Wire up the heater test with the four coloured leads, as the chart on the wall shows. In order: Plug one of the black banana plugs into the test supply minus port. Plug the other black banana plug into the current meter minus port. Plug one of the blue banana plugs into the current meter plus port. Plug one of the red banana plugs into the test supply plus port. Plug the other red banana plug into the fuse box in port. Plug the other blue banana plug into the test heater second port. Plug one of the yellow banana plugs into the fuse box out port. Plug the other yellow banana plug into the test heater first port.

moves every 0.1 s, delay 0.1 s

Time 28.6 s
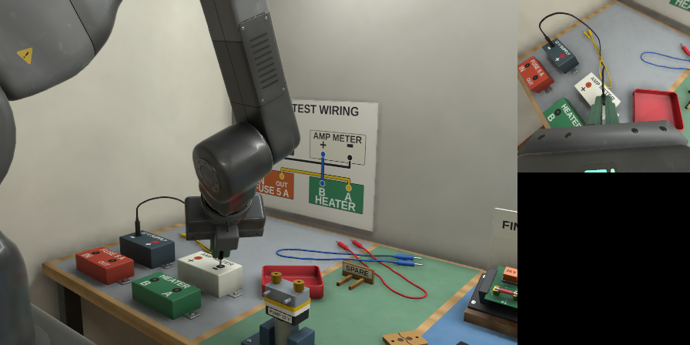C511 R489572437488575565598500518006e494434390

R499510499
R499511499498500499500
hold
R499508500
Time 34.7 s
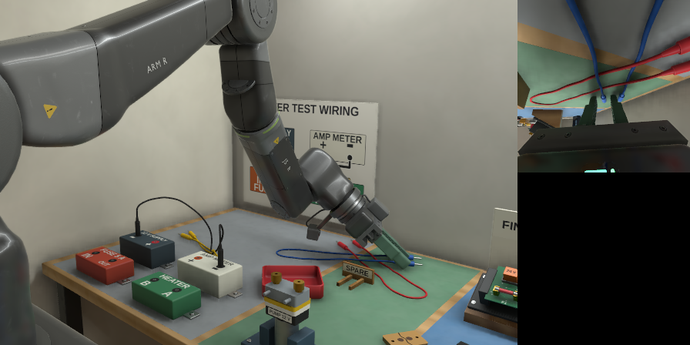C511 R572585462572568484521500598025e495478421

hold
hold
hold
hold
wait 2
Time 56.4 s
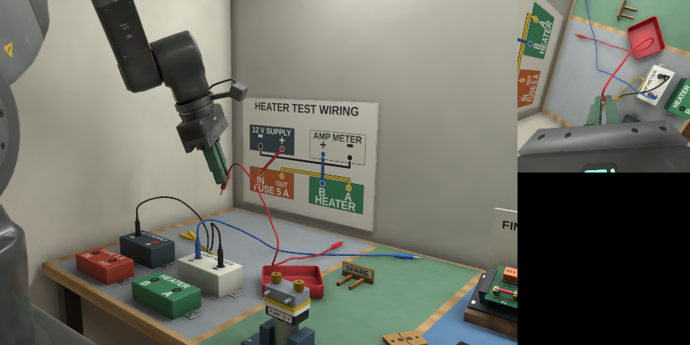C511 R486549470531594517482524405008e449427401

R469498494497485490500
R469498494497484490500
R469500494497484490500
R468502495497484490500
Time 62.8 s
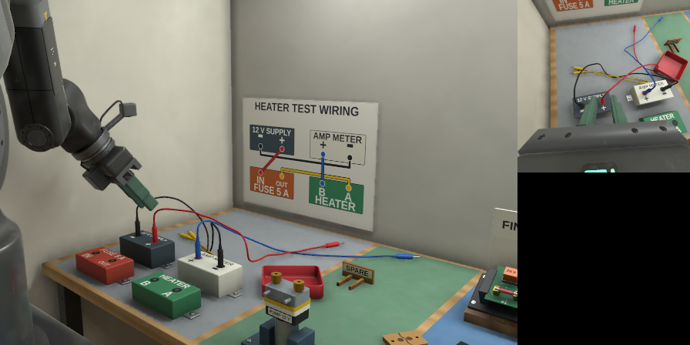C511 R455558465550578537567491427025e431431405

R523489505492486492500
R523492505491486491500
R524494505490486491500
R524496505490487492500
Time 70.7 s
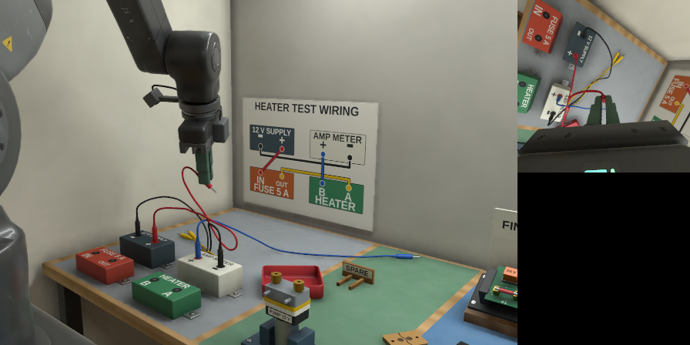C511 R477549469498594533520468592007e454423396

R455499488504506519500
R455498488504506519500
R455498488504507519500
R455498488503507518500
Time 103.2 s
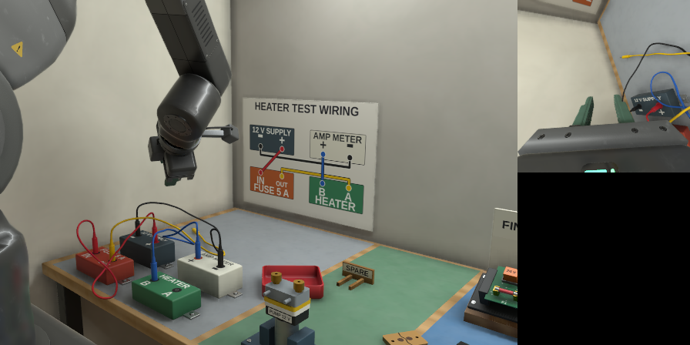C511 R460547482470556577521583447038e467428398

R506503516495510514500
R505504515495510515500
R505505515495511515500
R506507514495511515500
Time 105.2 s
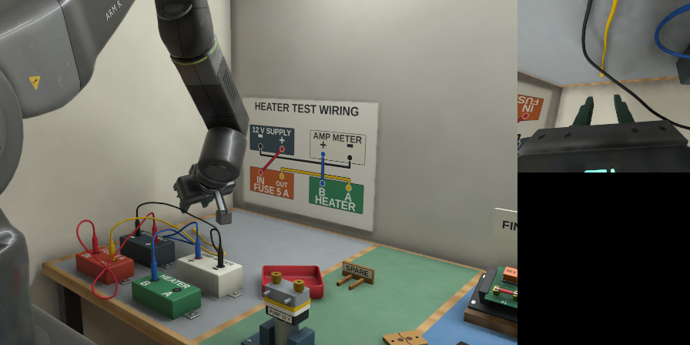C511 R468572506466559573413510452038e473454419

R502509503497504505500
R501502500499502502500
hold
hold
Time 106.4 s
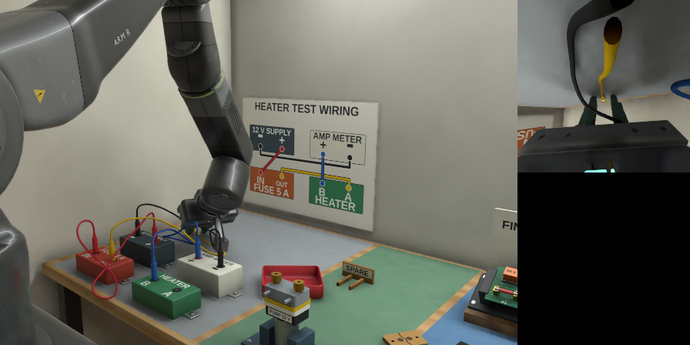C511 R469585508465560572410501456025e475465425

hold
R500501499500500500475
hold
hold
R501501499499501499500
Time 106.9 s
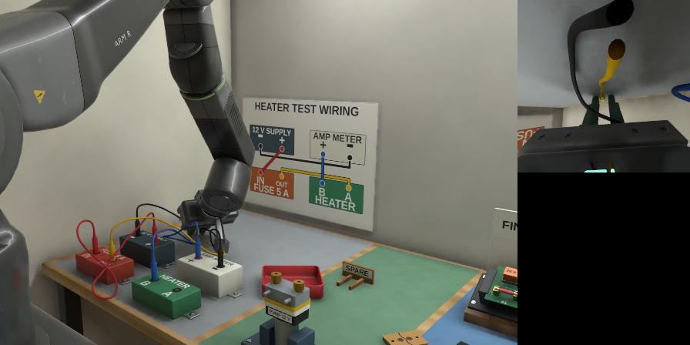C511 R468585507464559572411500455008e476466425

hold
hold
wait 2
R501490496502497496500
R501479493504494492500
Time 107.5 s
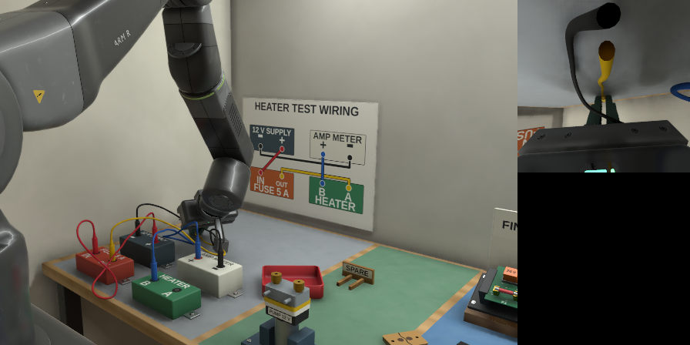C511 R468585507465559572410500456007e476466425

R501473492506492489500
R501476491506490486500
R501478492507489486500
R500478493507489486500
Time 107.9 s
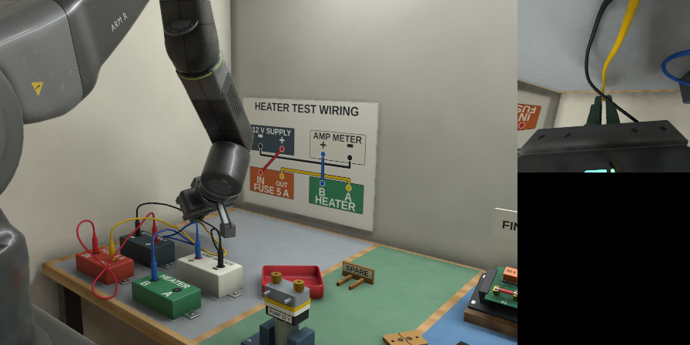C511 R469576505466560573417518447008e475457421

R500478493508489486500
R500478493508489486500
R501478492507489486500
R501478492507489485500
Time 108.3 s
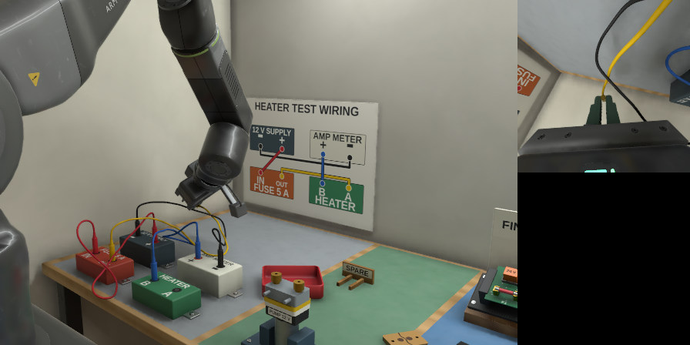C511 R469567502466558574433540438008e474449416

R500479492507489485500
R500479491507490486500
R500480489507490486500
R501481487507489485500
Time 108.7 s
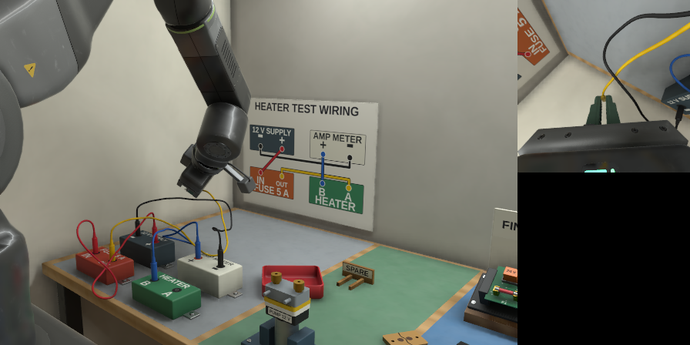C511 R469558499467558575455560434008e472442411

R501482485506489485500
R501483482506489485500
R501486480505489485500
R501488478505489485500
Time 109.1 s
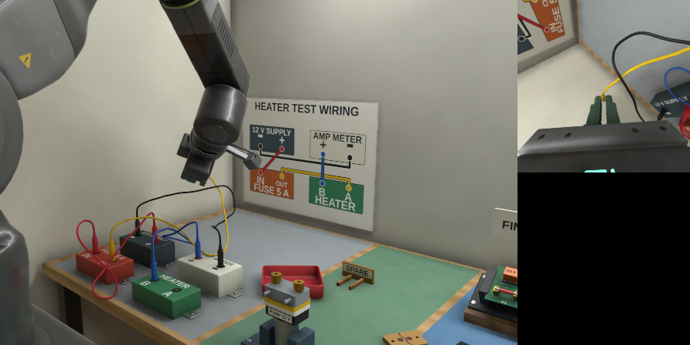C511 R470551492468558575480574435008e471435404

R501491476505489485500
R501493475504489485500
R501496474503489485500
R501498474503488485500
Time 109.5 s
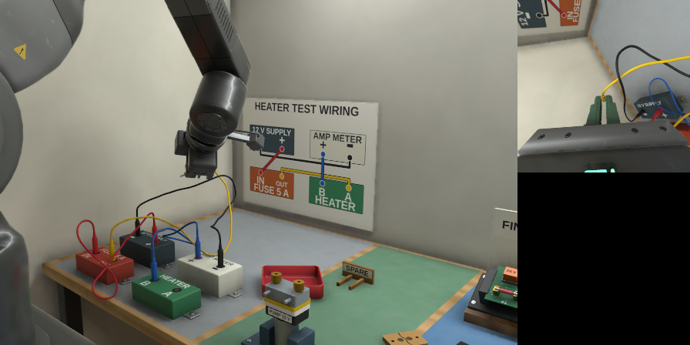C511 R470547483469560574508579440008e471429398

R501499473504488485500
R502499473504488485500
R501500473503488485500
R501500473503488485500
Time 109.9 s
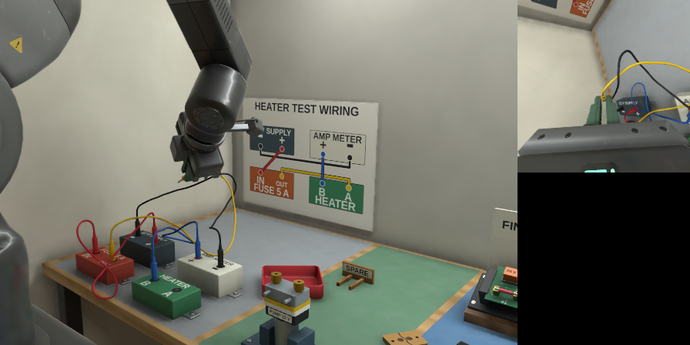C511 R471546472470562572536578448008e471425392

R501500472503488485500
R502500472503488485500
R501500473503488486500
R501500473503488486500
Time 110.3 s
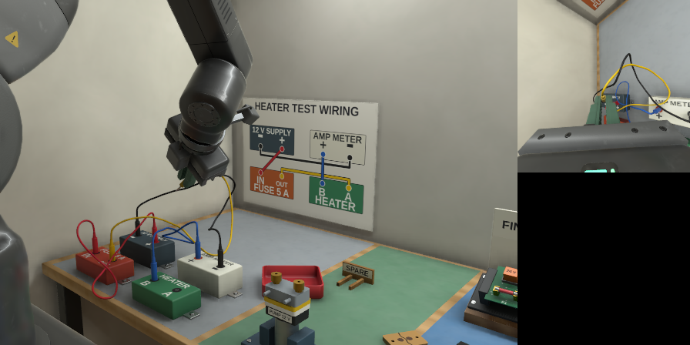C511 R472547460472565570561569461008e471421387

R501500472502487485500
R501500472502487485500
R501500472503487486500
R501500471503487486500
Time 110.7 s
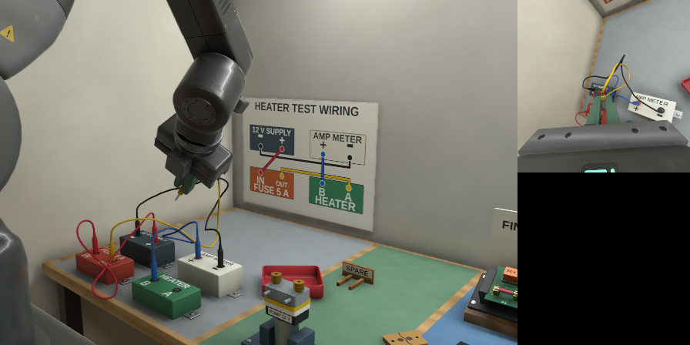C511 R473547448473569568581554477008e471418381

R502500471503487486500
R501500471502487486500
R501503471502487486500
R501505471502486486500
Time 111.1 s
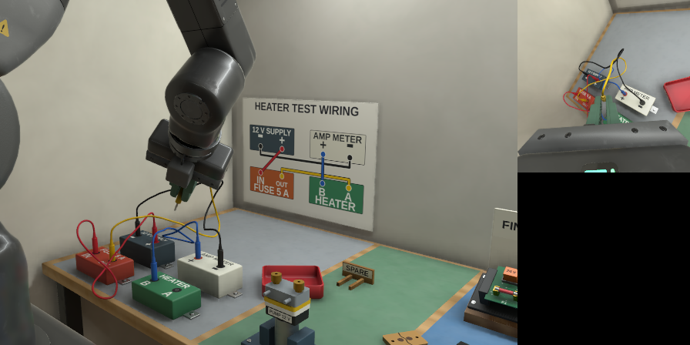C511 R473547436475571566593537496008e472415376

R501510472501486487500
R501515474500485488500
R500521478499484489500
R500524483499483490500
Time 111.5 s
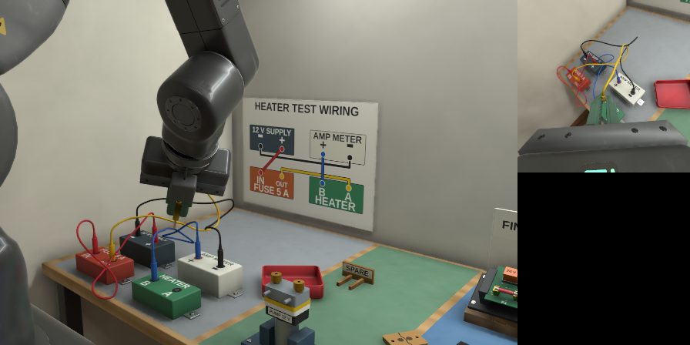C511 R474552424476575562597518517008e476415374

R499526489500483490500
R499526494501483491500
R499525497500486493500
R499522499500489495500
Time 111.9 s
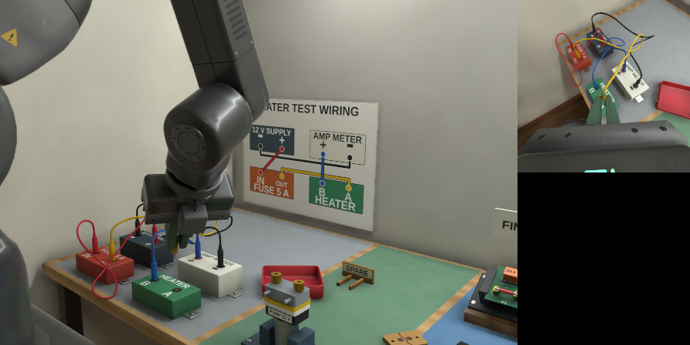C511 R474563419472578555591504541008e484422381

R499513499500493498500
hold
hold
hold
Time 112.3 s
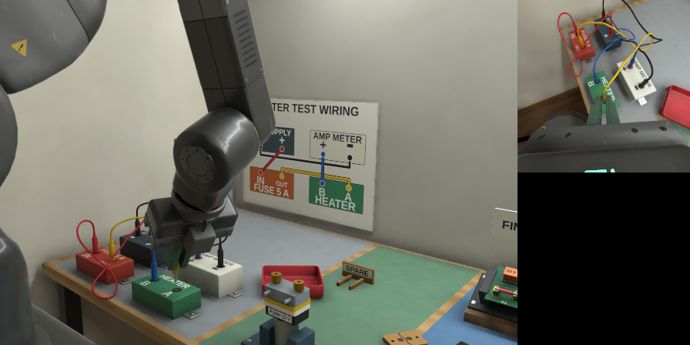C511 R474569419469580552586500551007e488428387

hold
hold
R499500500
hold
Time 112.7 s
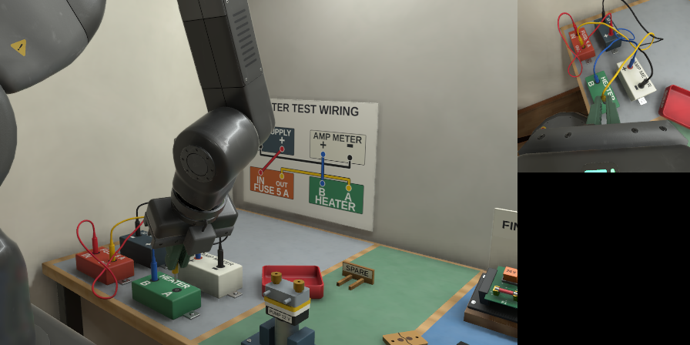C511 R474569419469580552586500551008e488428386

hold
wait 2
R500504500499500498500
R501508500
R501508500
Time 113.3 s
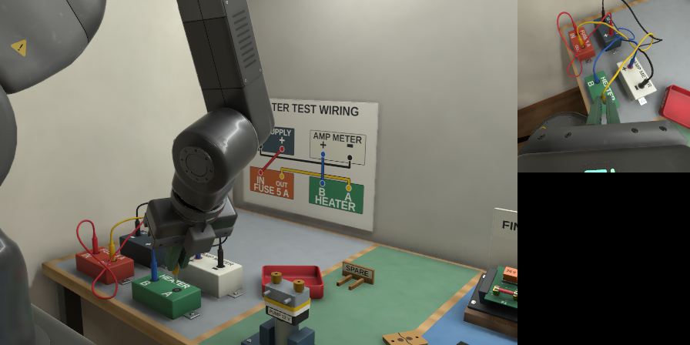C511 R474570419470580552586500551008e488428387

R500506500
R499507500500500499500
R499509499499500499500
R500510499499500499500
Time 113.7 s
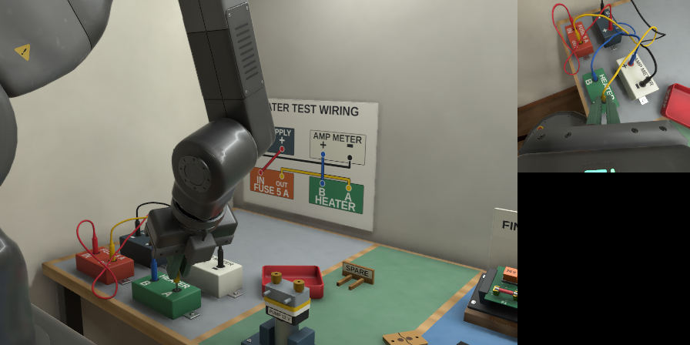C511 R474573420471581551586499551008e490431390

R500512499498501499500
R500512499
R500514499497500498500
R500512499
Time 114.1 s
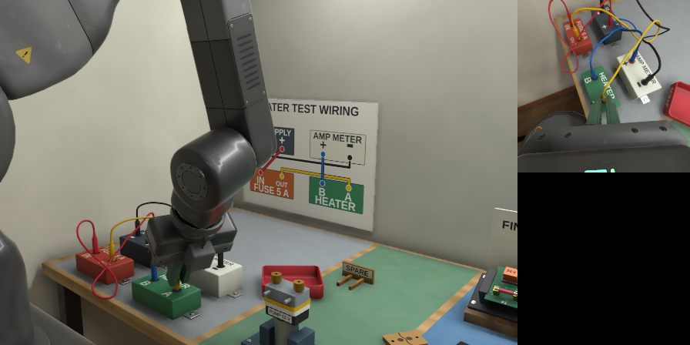C511 R474575420471581552587499550008e492434392

hold
hold
R499505499498500499500
R499500499499500500516
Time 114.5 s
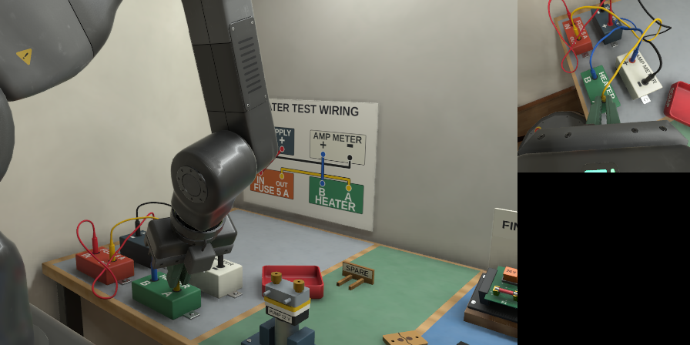C511 R474576420471581552586499550008e493434392

hold
R499499499
hold
R500498499
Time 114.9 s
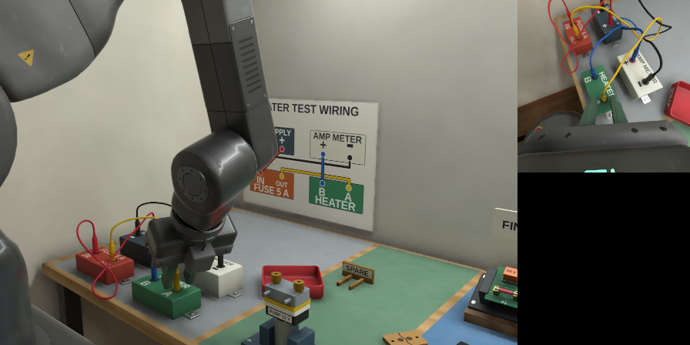C511 R474576419471581551586499550024e492434391

R503490494
R506479488
R508467484
R508460485500500500540
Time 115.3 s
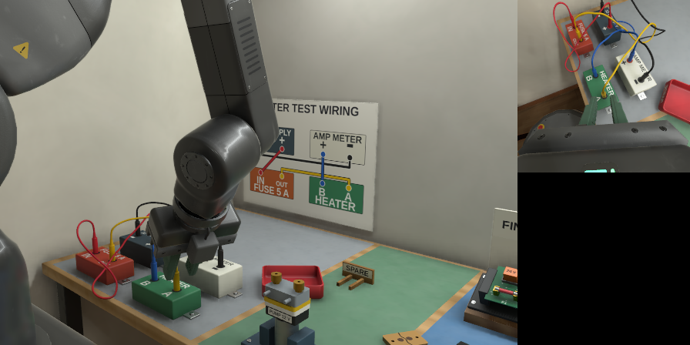C511 R476570416471581551586499550024e490429387

R506455487500500500540
R505454489500500500540
R504454491500500500540
R504456492500500500521
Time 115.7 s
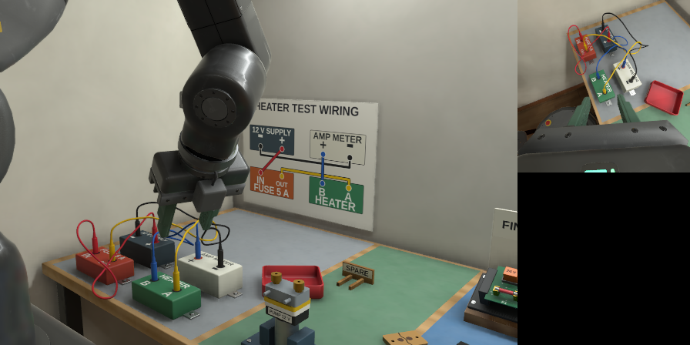C511 R479550411471581551586499550060e477414369

R503464494
R502474496
R501486498
hold
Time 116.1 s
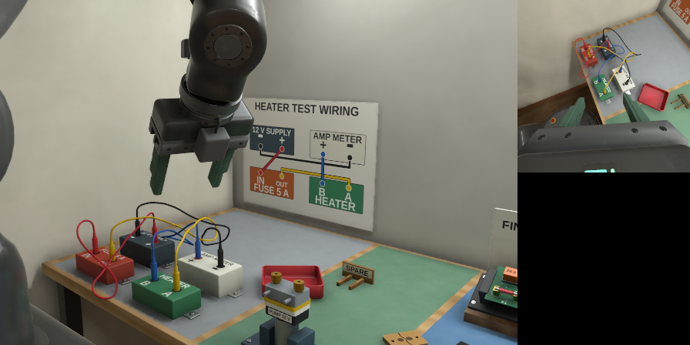C511 R480536409471581551586499550071e463406354

hold
hold
hold
hold
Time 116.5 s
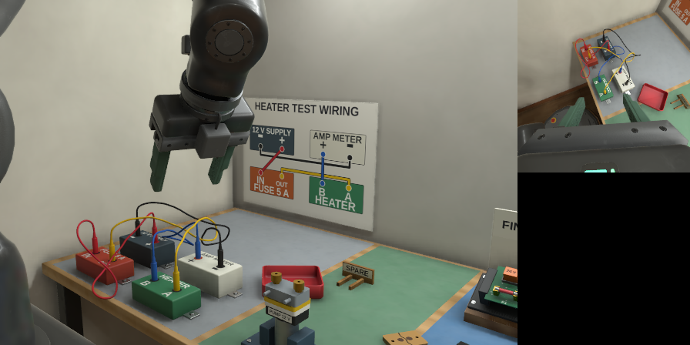C511 R480536409471581551586499550071e462405353

hold
hold
hold
hold
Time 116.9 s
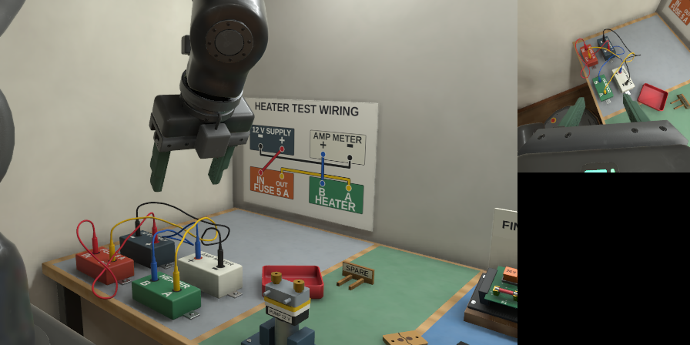C511 R480536409471581551586499550071e462405353

hold
hold
hold
hold
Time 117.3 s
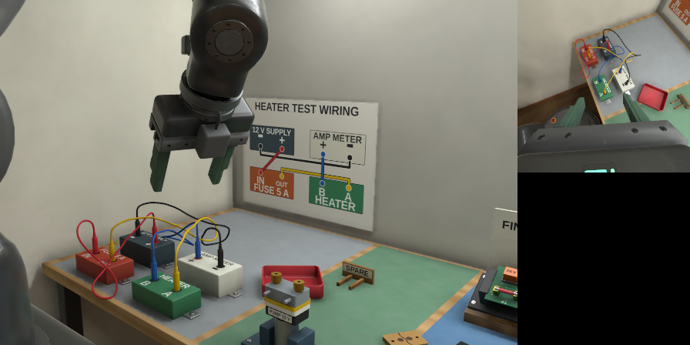C511 R480536409471581551586499550071e462405353

done
